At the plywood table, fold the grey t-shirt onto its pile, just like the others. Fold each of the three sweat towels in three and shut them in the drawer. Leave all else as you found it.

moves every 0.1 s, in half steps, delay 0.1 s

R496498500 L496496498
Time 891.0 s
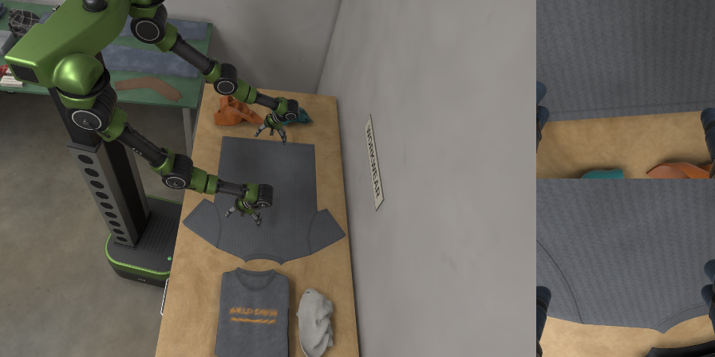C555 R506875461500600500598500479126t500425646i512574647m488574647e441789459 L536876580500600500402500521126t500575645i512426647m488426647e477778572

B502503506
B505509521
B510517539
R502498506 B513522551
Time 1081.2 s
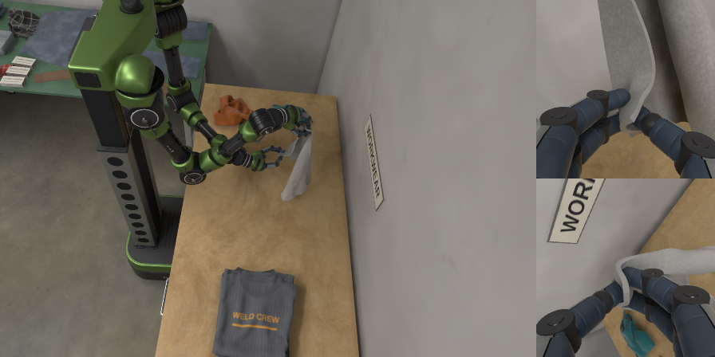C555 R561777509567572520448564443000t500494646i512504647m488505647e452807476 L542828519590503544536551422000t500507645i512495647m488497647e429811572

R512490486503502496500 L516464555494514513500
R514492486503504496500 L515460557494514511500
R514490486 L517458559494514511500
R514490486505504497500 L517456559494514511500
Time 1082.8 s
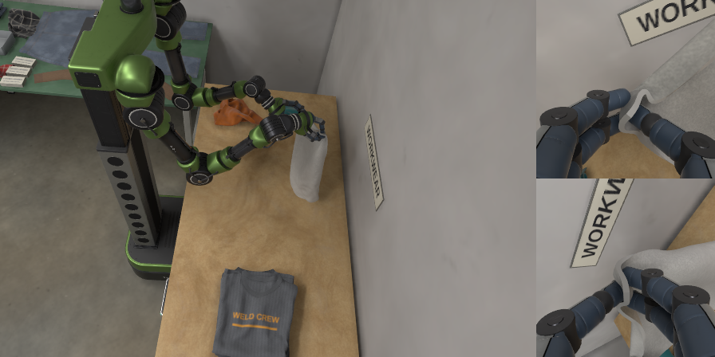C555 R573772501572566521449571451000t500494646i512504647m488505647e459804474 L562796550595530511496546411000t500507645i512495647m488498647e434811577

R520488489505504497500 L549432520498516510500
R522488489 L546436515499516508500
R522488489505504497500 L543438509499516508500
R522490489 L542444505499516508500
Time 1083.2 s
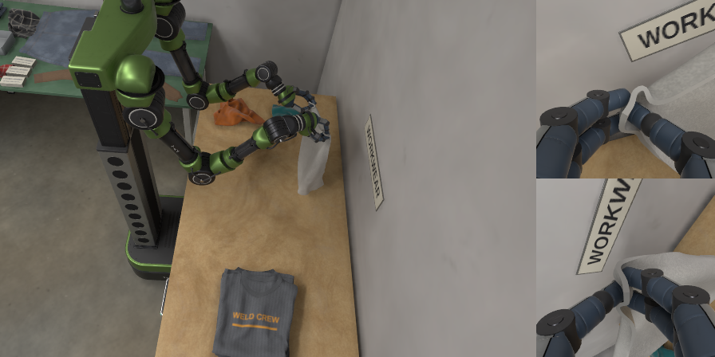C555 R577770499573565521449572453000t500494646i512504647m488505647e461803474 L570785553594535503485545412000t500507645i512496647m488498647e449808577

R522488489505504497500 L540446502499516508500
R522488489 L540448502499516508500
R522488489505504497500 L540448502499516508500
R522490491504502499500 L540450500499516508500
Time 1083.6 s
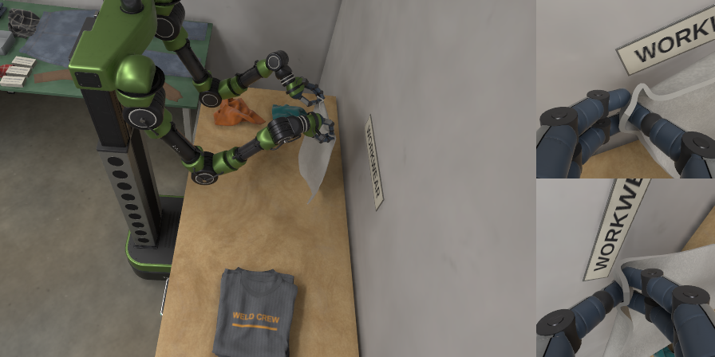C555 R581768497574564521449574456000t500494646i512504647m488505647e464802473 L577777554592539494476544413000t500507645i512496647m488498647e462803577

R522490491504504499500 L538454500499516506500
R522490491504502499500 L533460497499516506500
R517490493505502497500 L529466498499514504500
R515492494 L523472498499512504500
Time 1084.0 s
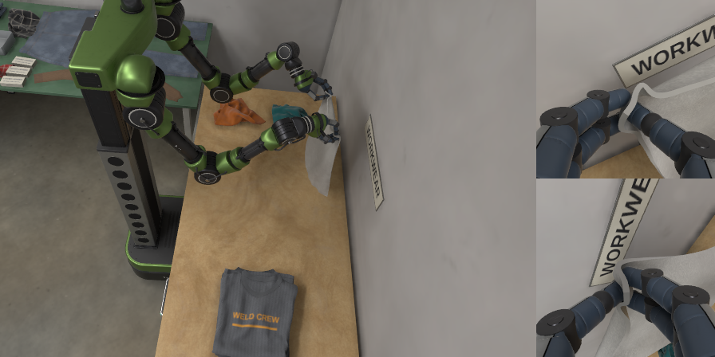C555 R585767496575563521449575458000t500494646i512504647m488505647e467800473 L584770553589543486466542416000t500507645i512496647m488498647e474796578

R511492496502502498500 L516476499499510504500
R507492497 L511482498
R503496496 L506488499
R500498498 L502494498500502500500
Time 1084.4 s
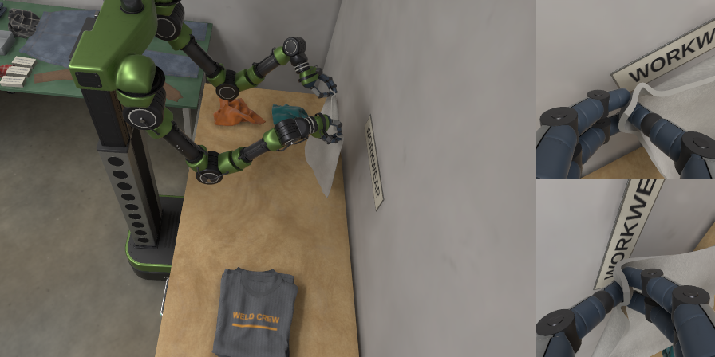C555 R588766495575562522449576460000t500494646i512504647m488505647e469799472 L587767553588544481461541417000t500507645i512496647m488498647e480792579

hold
hold
hold
hold
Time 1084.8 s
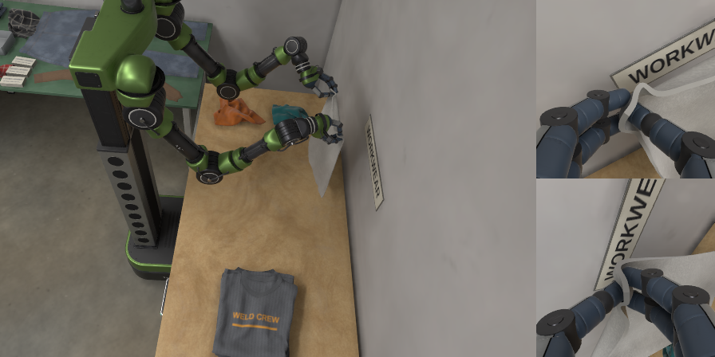C555 R588766495576562522449576460000t500494646i512504647m488505647e469799472 L588766553587544480461541418000t500507645i512496647m488498647e481791579

hold
hold
hold
hold
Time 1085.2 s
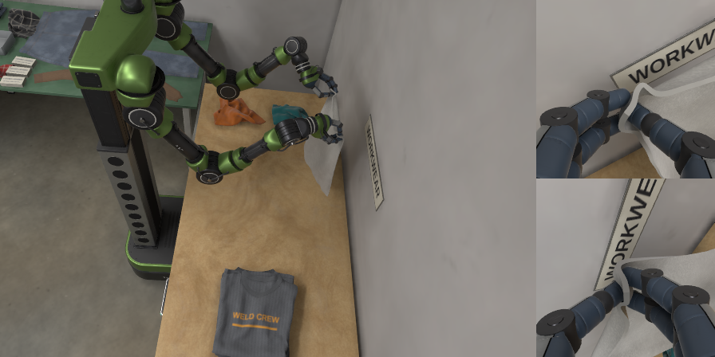C555 R588766495576562522449576460000t500494646i512504647m488505647e469799472 L588766553587544480461541418000t500507645i512496647m488498647e481791579

hold
hold
hold
hold
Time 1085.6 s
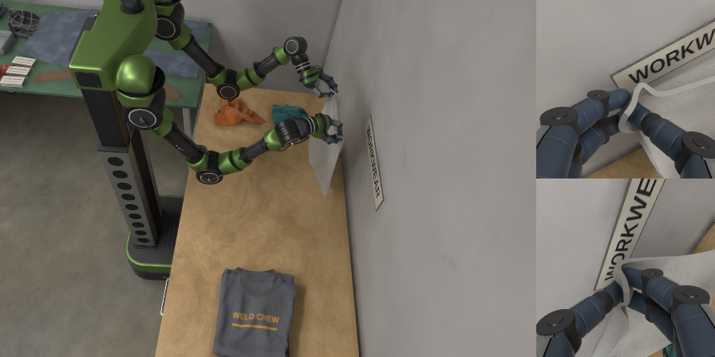C555 R588766495576562522449576460000t500494646i512504647m488505647e469799472 L588766553587544480461541418000t500507645i512496647m488498647e481791579

hold
hold
hold
hold
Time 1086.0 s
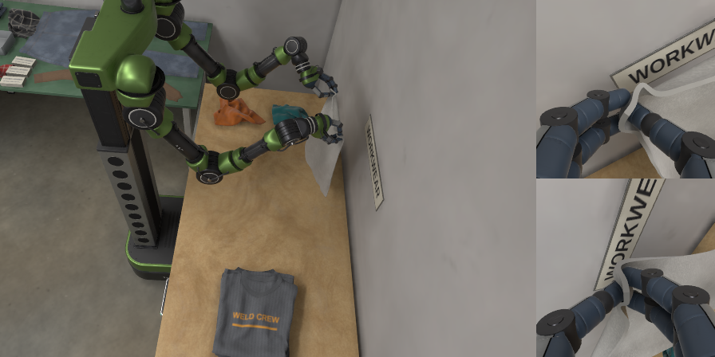C555 R588766495576562522449576460000t500494646i512504647m488505647e469799472 L588766553587544480461541418000t500507645i512496647m488498647e481791579

hold
hold
hold
hold
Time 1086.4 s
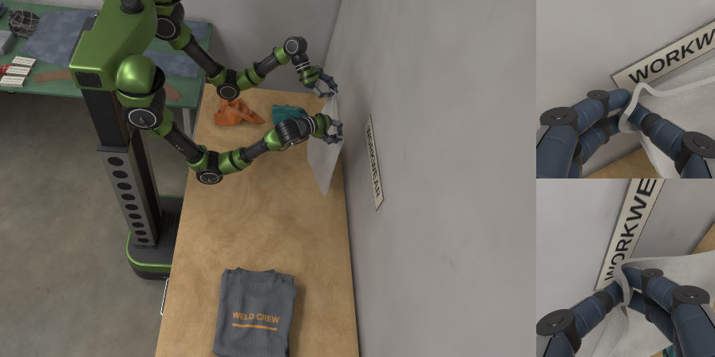C555 R588766495576562522449576460000t500494646i512504647m488505647e469799472 L588766553587544480461541418000t500507645i512496647m488498647e481791579

hold
hold
hold
hold
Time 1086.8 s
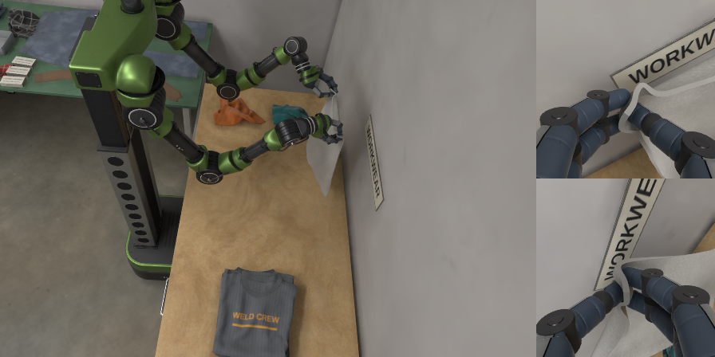C555 R588766495576562522449576460000t500494646i512504647m488505647e469799472 L588766553587544480461541418000t500507645i512496647m488498647e481791579

hold
hold
hold
hold
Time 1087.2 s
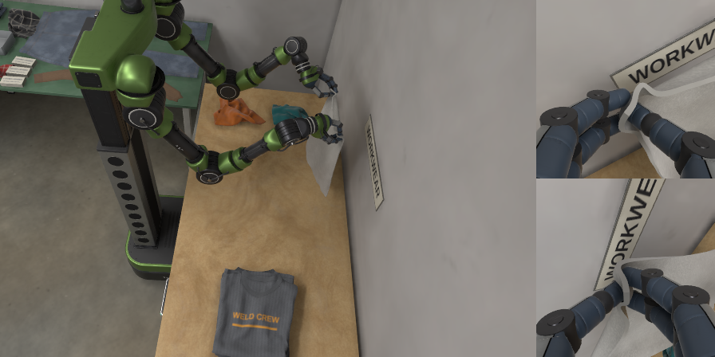C555 R588766495576562522449576460000t500494646i512504647m488505647e469799472 L588766553587544480461541418000t500507645i512496647m488498647e481791579

hold
hold
hold
hold
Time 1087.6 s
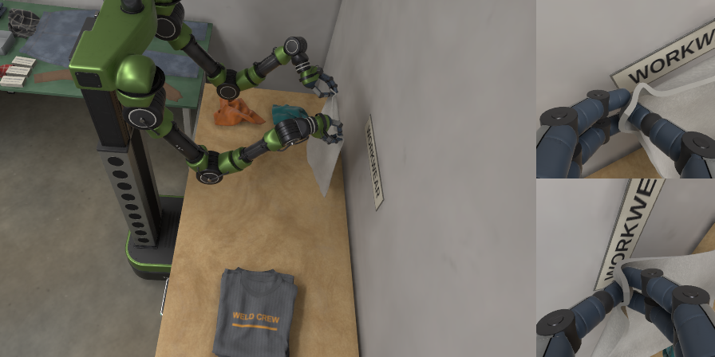C555 R588766495576562522449576460000t500494646i512504647m488505647e469799472 L588766553587544480461541418000t500507645i512496647m488498647e481791579

hold
hold
hold
hold
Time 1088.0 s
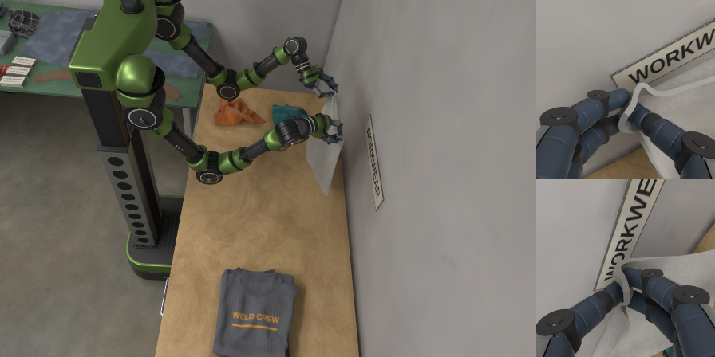C555 R588766495576562522449576460000t500494646i512504647m488505647e469799472 L588766553587544480461541418000t500507645i512496647m488498647e481791579

hold
hold
hold
hold
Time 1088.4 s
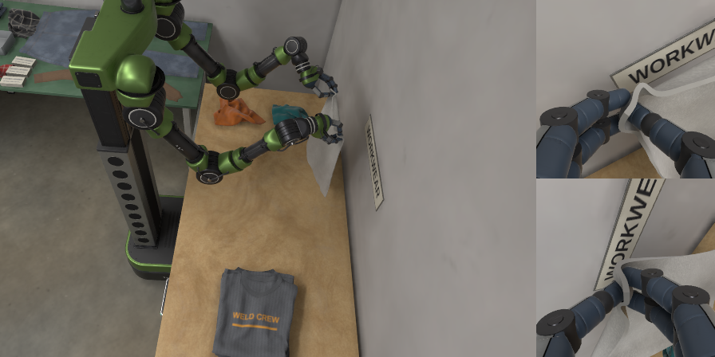C555 R588766495576562522449576460000t500494646i512504647m488505647e469799472 L588766553587544480461541418000t500507645i512496647m488498647e481791579

hold
hold
hold
hold
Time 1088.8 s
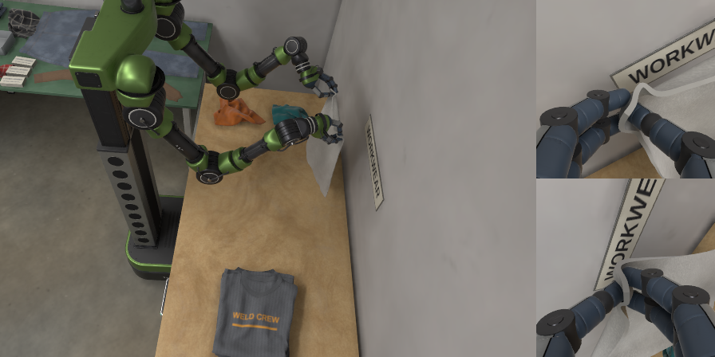C555 R588766495576562522449576460000t500494646i512504647m488505647e469799472 L588766553587544480461541418000t500507645i512496647m488498647e481791579

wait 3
R498506500e502506500 L498506502e504506501
R498518500e502520500 L498518502e504520501
R496538499e502538500 L498538502e502536500
R496554499e498550500 L496554499e500550500
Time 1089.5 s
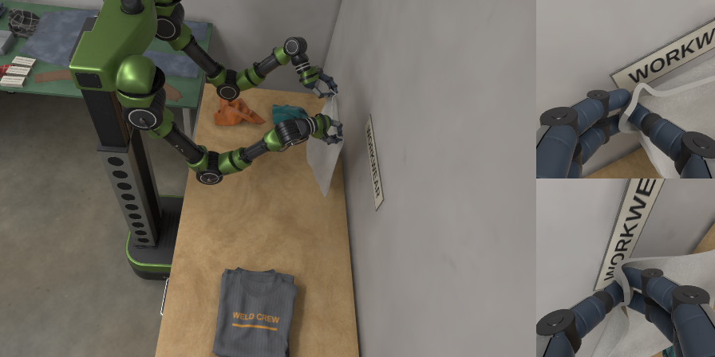C555 R588767495576562522449576460000t500494646i512504647m488505647e469800472 L588767553587544480461541418000t500507645i512496647m488498647e481792579

R498564500e496558499 L498564500e496558499
R498562500e498558500 L496562499e498558500
R498560500e500558500 L496560499e500558500
R496556501e500558500 L496558499e500556500
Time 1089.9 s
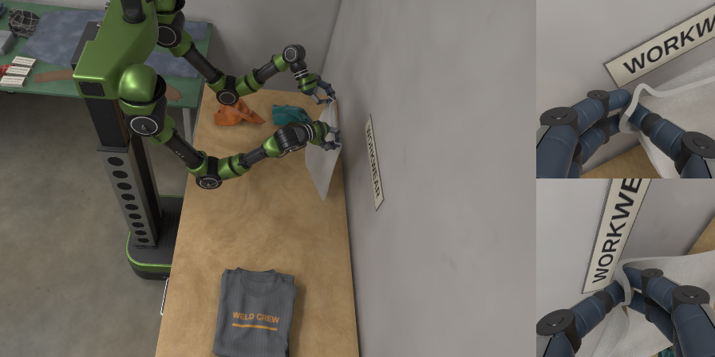C555 R588777495576562521449576460000t500494646i512504647m488505647e468809472 L588777553587544480461541418000t500507645i512496647m488498647e480801579

R496554501e502556500 L496554499e502554500
R496552501e502554500 L498552502e504552501
R498552500e502554500 L498552502e504552501
R498552500e504554501 L498552502e504552501
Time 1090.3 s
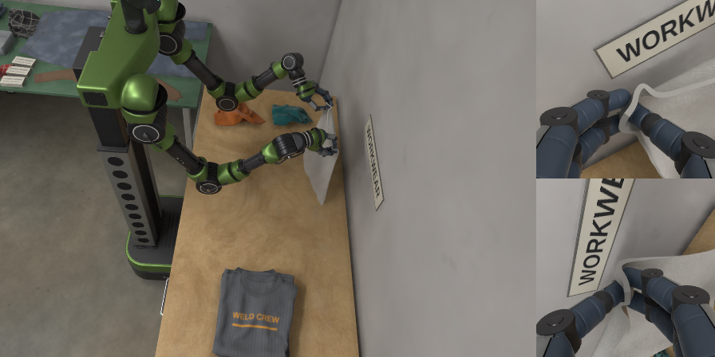C555 R588786495576562521449576460000t500494646i512504647m488505647e468818472 L587786553587544480461541418000t500507645i512496647m488498647e480810579

R498544500e508552499 L498546500e506550499
R498530500e510542500 L498532500e510540500
hold
R496504499
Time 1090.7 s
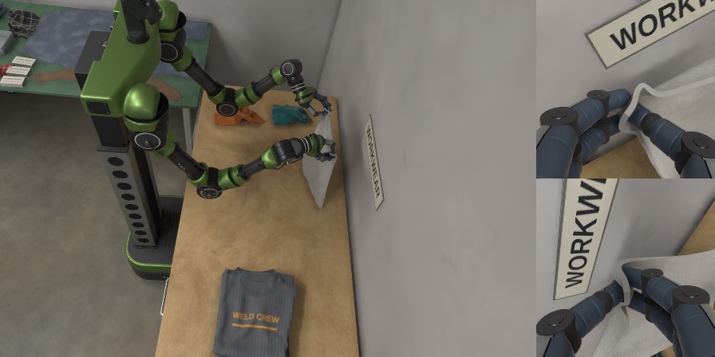C555 R588794495576562522449576460000t500494646i512504647m488505647e469826472 L588794553587544481461541418000t500507645i512496647m488498647e480819579

hold
hold
hold
R496502499 L494500501
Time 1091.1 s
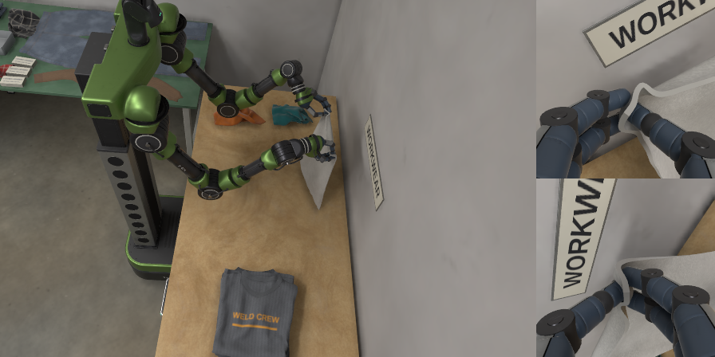C555 R588795495576562522449576460000t500494646i512504647m488505647e469828472 L588795553587544480461541418000t500507645i512496647m488498647e481820579

R494504499 L492502501
R488508498 L486506502502500502500
R480510497 L479510503
R472516498498502502500 L473516504501500504500
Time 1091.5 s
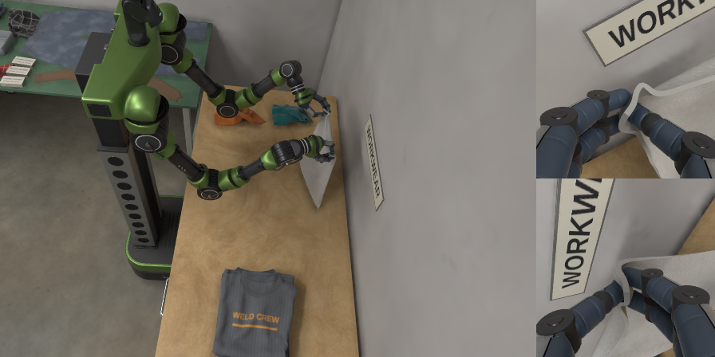C555 R587796495575562522449576460000t500494646i512504647m488505647e468828472 L587795553587545481461541418000t500507645i512496647m488498647e480820579

R464520496497502504500 L467522505501500504500
R458526495 L461526506503498505500
R454532495497502504500 L454532507503498507500
R450536494497502506500 L450534506503498507500
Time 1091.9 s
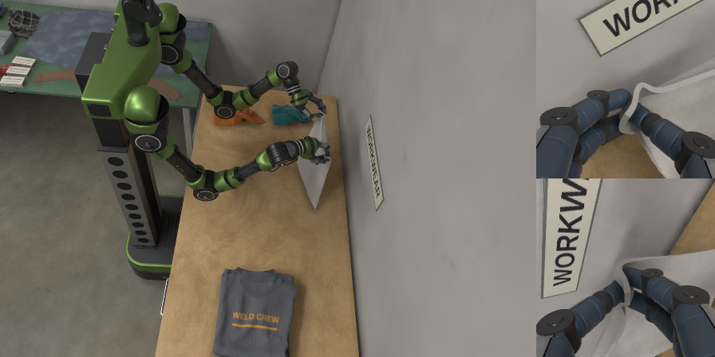C555 R582799495575563520448575459000t500494646i512504647m488505647e464831472 L582799553586547481460541418000t500507645i512496647m488498647e477823580

R448538496 L449538504503500507500
R448540496497500506500 L447540504503500507500
R448544498497500506500 L447542504503500509500
R448546498497502506500 L447544504501498508500
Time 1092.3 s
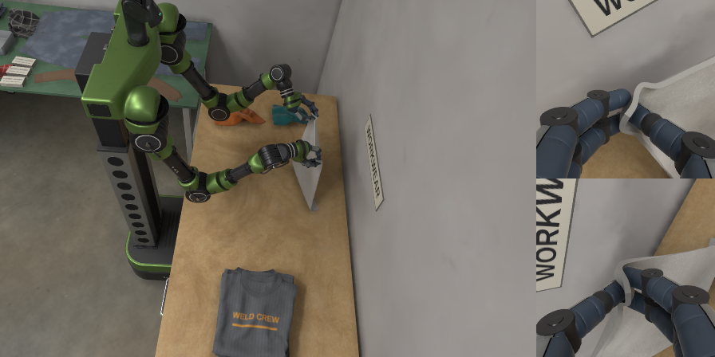C555 R575805494573565519446573459000t500494646i512504647m488505647e456834472 L575805554585550482459541419000t500507645i512496647m488498647e470827579

R446548497497502506500 L447546504501498508500
R446550497499502506500 L445550503501498508500
R446552495499502506500 L445552503500498510500
R446554495499502506500 L445554501498498510500
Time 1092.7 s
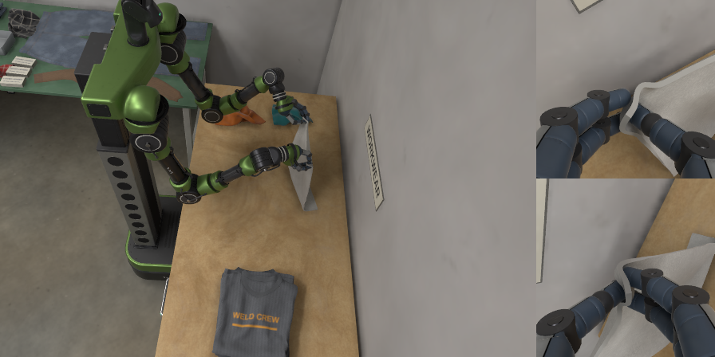C555 R566813494571568518443571458000t500494646i512504647m488505647e446837472 L566812554583554483458540419000t500507645i512496647m488498647e462832580

R444556495499502506500 L445554501498498510500
R444558497499502506500 L445556501498496510500
R444558497499502506500 L443556503498496510500
R444558497499502506500 L443556503496496510500
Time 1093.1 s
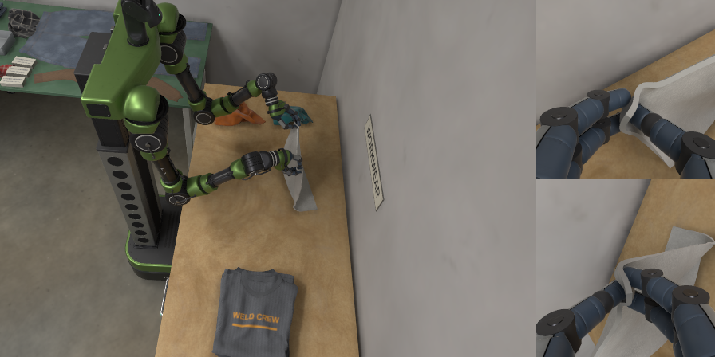C555 R558822494569570518441569458000t500494646i512504647m488505647e435840471 L558821554580558484456537418000t500507645i512496647m488498647e453836580

R444558497499502508500 L443558503496496510500
R444558497 L445558503496496510500
R444558497499502508500 L443558503498496510500
R444558497 L443558503498496510500
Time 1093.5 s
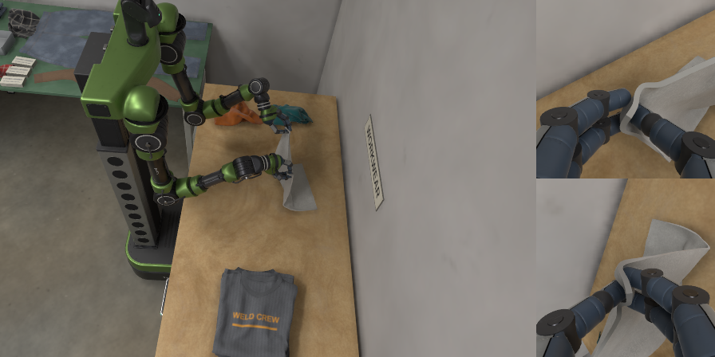C555 R549831494567572517438567458000t500494646i512504647m488505647e424841470 L549831554577562484456533416000t500507645i512496647m488498647e442839580

R444558497499502508500 L443558503498496510500
R443558499499502506500 L443558503498496510500
R442556497499504506500 L443556503498498510500
R442556497499504506500 L443556503498498510500
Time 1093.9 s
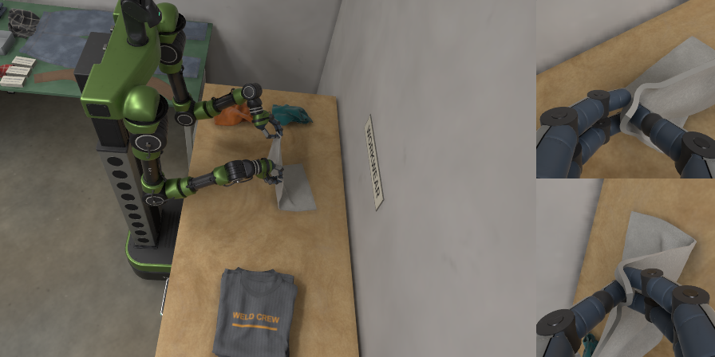C555 R540841494564575516435564459000t500494646i512504647m488505647e413840469 L540840554574566485456530415000t500508645i512496647m488498647e431840580

R442556497499502508500 L441556501499498508500
R442558497499502508500 L441556501499496508500
R441558499499502508500 L441556503499496508500
R441558499499502506500 L441556503500496510500
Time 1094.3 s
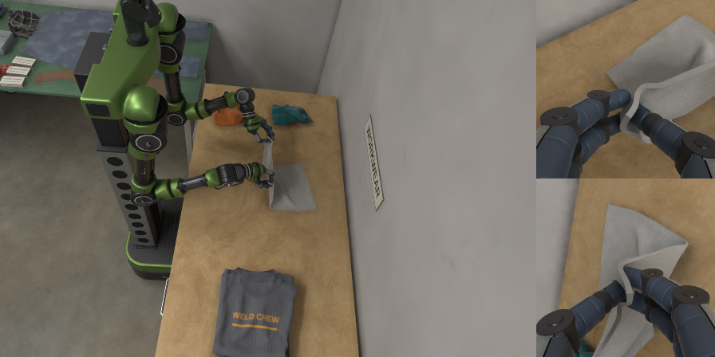C555 R531850494561577516432562459000t500494646i512504647m488505647e402839468 L531849554571569485456527415000t500508645i512496647m488498647e420841580

R441558499499502506500 L441556503500496510500
R442558497499502506500 L441558503500496510500
R440558496501504508500 L441558503498496510500
R439558498501504508500 L441558503498496510500
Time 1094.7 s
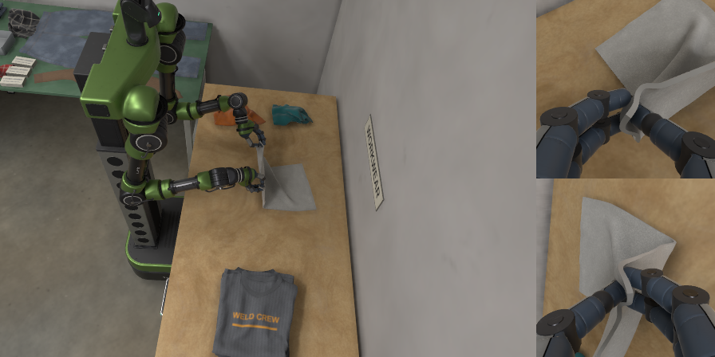C555 R522859494559580515430559460000t500494646i512504647m488505647e392836466 L521859554567572486456524414000t500508645i512496647m488498647e410840581

R439558498499504508500 L441556503499496508500
R444554497499502506500 L445554503501496508500
R450550498499502506500 L449548502
R458542497499502506500 L457540503499498506500
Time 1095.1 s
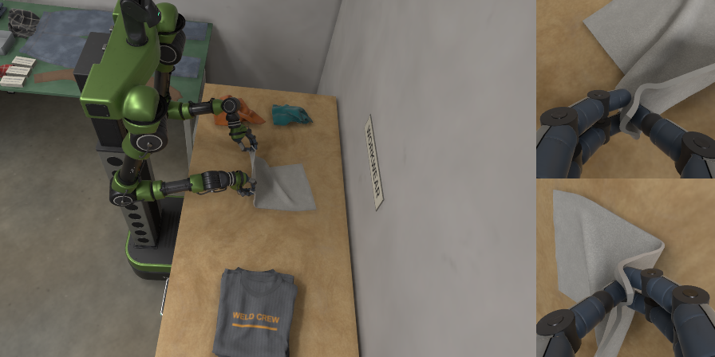C555 R512868494556582514427556461000t500494646i512504647m488505647e384833463 L512868554564576487456521413000t500508645i512496647m488498647e400838582

R466534497 L465534503499498506500m500522487
R476524498 L475524502
R484516497 L486516502
R490510498 L491510503
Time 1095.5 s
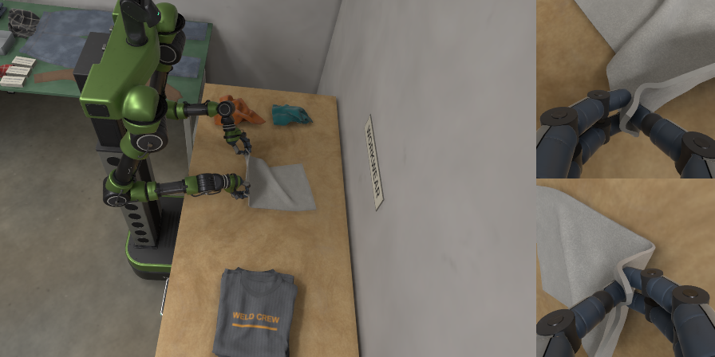C555 R506874494554583514425554462000t500494646i512504647m488505647e380831461 L506874554562577487456520412000t500508645i512496647m488498647e394837582

hold
hold
hold
R494500497499502504500 L493500503500498502500
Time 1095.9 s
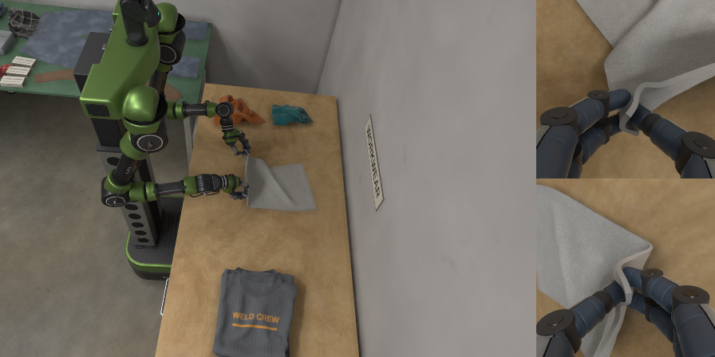C555 R505875494553583514425554461000t500494646i512504647m488505647e379830460 L505875554562578487457520412000t500508645i512496647m488498647e393836582

R488502496499502506500 L488502502499496504500
R480502497498500510500 L477502502499494506500
R472504498496500512500 L469504503497492508500
R466504497496500515500 L463504504496492510500
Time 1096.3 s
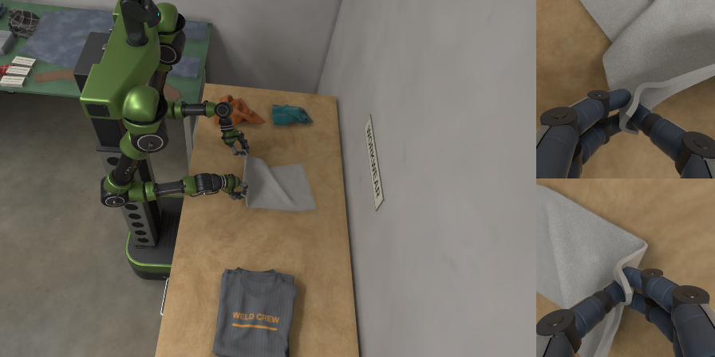C555 R503876494551585513423552462000t500494646i512504647m488505647e378830460 L503875554560579487458518411000t500508645i512496647m488498647e391836582

R462506496496500515500 L461506504496492512500
R460506496497500518500 L461506504496490512500
R460508496497500518500 L459506504496490512500
R460508498497500518500 L459506504496490512500
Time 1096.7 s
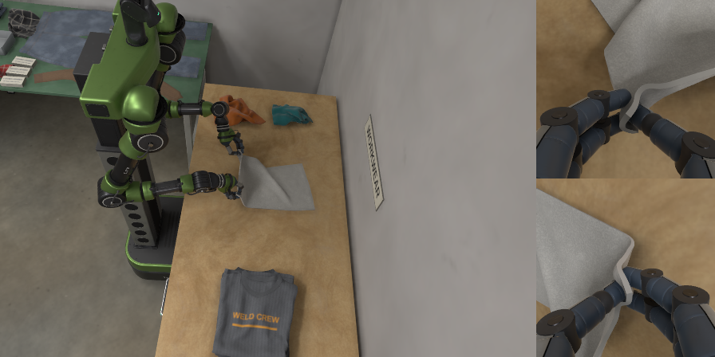C555 R497877494543589512419544461000t500494646i512504647m488505647e376829458 L497876554556582488461514409000t500508645i512496646m488498647e387834583

R460506496495500517500 L459506504496490510500
R460506496495500517500 L459506504496490510500
R460506496495500517500 L459506504496490510500
R462506496495500517500 L459506504496490512500
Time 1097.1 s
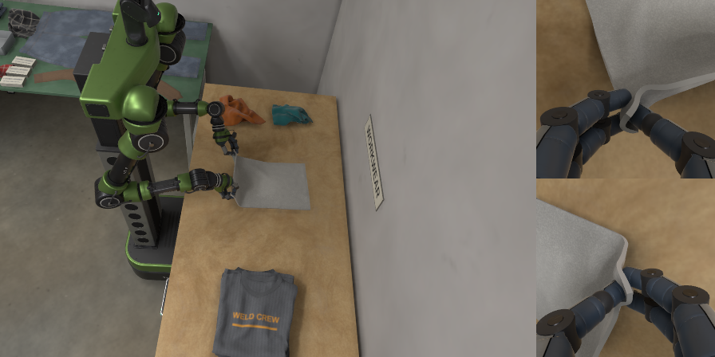C555 R491878494534593511416536460000t500494646i512504647m488505647e374827457 L490877554552585489465509407000t500508645i512496646m488498647e382832583

R464508496496500515500 L463506504496490510500
R468506497496500514500 L469506505496492510500
R474506496496500512500 L477504504499492506500
L485502504
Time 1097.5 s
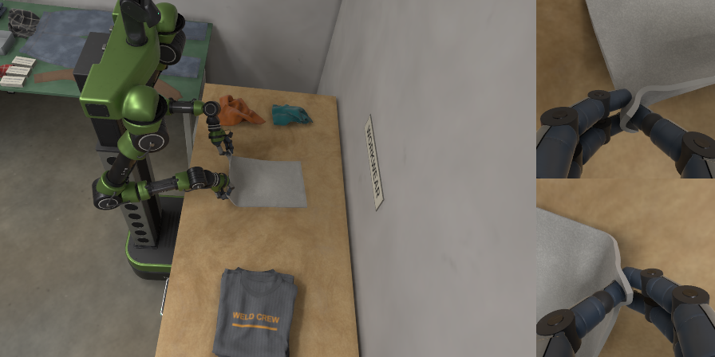C555 R485879494527596510413528459000t500494646i512504647m488505647e373826455 L484878555548587489469505405000t500508645i512496646m488498647e377830584

hold
hold
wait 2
R505498497 L503498505500500502500
R509494497500500502500 L507494505
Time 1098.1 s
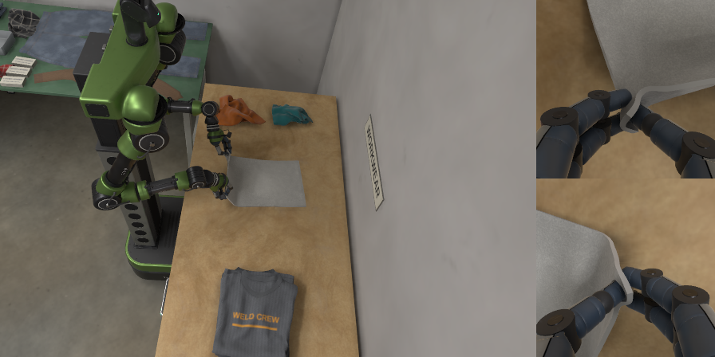C555 R484879493524597509413526459000t500494646i512504647m488505647e373826454 L482879555547588490470505405000t500508645i512496646m488498647e376829584

R520486499499500506500 L515486504499498504500
R531480499500498510500 L524480504497496506500
R542476501500498512500 L534474503496494510500
R553474500500496514500 L542472505494494511500
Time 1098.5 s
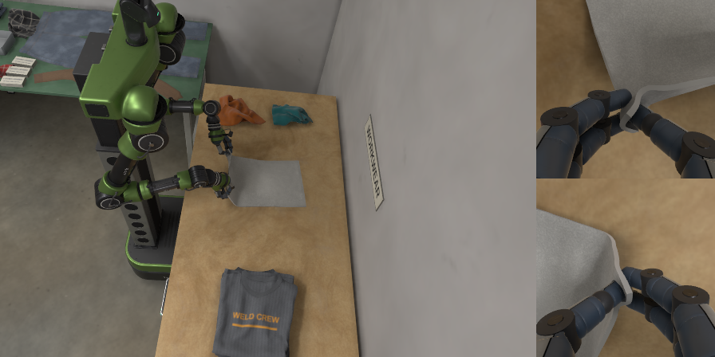C555 R486877494522597510412524459000t500494646i512504647m488505647e376828456 L484877555546588489470504405000t500508645i512496646m488498647e378830583

R559474501501496516500 L546472503494496511500
R561476500501494516500 L548474504494496513500
R559478499501494518500 L548478504494496513500
R559482499501494516500 L548482504494496513500
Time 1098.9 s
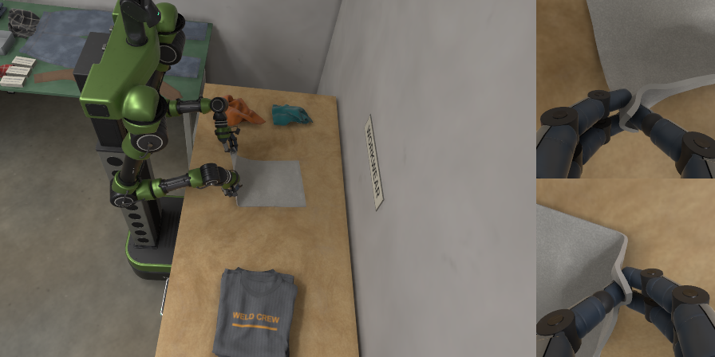C555 R494873494514598511411517457000t500494646i512504647m488505647e387834463 L491873555541591487473499404000t500508645i512496646m488498647e388834581

R557486499503496517500 L548488504494498513500
R557492499503496517500 L548492502494500513500
R555496499503496517500 L546498501494500513500
R553502498504496515500 L546502503494500515500
